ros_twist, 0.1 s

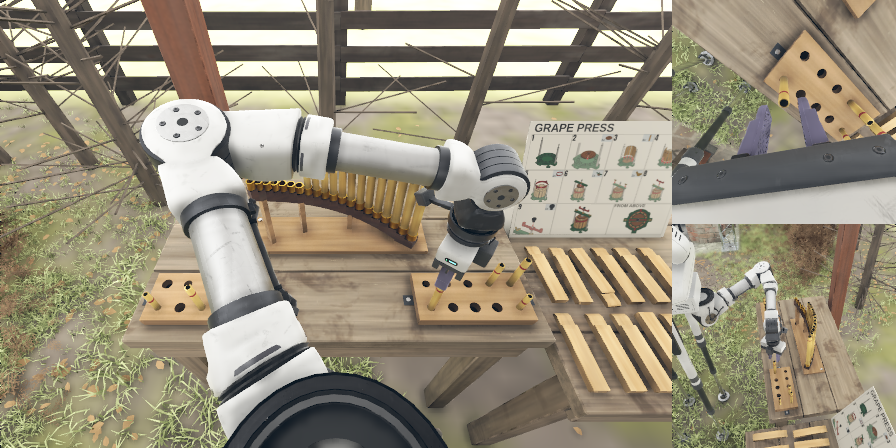R 548 -198 152, 0 0 -100, 81 -58 1, 33. Base. Head 0 49. Camera 248 0 630, 66 0 -75, 0 -100 0

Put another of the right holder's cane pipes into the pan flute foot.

twist: {linear: {x: 0.006, y: 0.000, z: -0.120}, angular: {x: 0.00, y: 0.00, z: 0.00}}
gripper: {position: 0.033}
cmd_vel: {linear: {x: 0.000, y: 0.000}, angular: {z: 0.00}}
head: {pan: 0.00, tilt: 0.00}
